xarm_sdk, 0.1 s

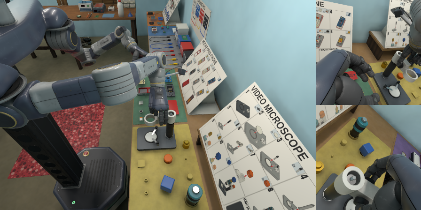R 515 -76 173, 1 1 -100, 3 -100 -1, 48, tips 15 15 124, 24 78 125, 6 78 125, -10 43 56, -22 42 51. L 425 172 248, -10 -81 -57, -99 12 0, 30, tips 15 -24 124, 24 -69 126, 6 -69 125, -10 -40 66, -22 -39 60. Base. Camera 461 -567 739, 5 70 -71, 100 -6 1
right.set_servo_cartesian([514.7, -75.5, 173.0, -179.3, -0.6, 1.6])
right.set_gripper_position(425)
right.move_thumb(15.1, 15.3, 124.4)
right.move_index(23.5, 78.3, 125.2)
right.move_middle(6.1, 78.3, 125.0)
right.move_ring(-10.4, 42.8, 55.5)
right.move_little(-22.0, 42.0, 50.7)
left.set_servo_cartesian([425.0, 171.8, 248.3, -179.5, -54.9, -97.4])
left.set_gripper_position(263)
left.move_thumb(15.1, -24.4, 124.5)
left.move_index(23.6, -69.5, 125.6)
left.move_middle(6.0, -68.8, 125.3)
left.move_ring(-9.6, -40.4, 66.3)
left.move_little(-21.5, -39.0, 60.1)
base.move(0.0, 0.0, 0.0)

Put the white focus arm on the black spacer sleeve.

right.set_servo_cartesian([514.2, -75.3, 164.5, -179.3, -0.6, 1.6])
right.set_gripper_position(297)
right.move_thumb(17.5, 46.5, 116.3)
right.move_index(22.6, 61.5, 122.2)
right.move_middle(6.2, 63.0, 121.0)
right.move_ring(-10.6, 43.0, 55.3)
right.move_little(-21.5, 42.0, 50.6)
left.set_servo_cartesian([424.7, 171.7, 248.4, -179.5, -54.9, -97.5])
left.set_gripper_position(266)
left.move_thumb(15.2, -24.3, 124.5)
left.move_index(23.6, -69.6, 125.6)
left.move_middle(5.9, -68.9, 125.4)
left.move_ring(-9.6, -40.7, 66.4)
left.move_little(-21.4, -39.0, 60.1)
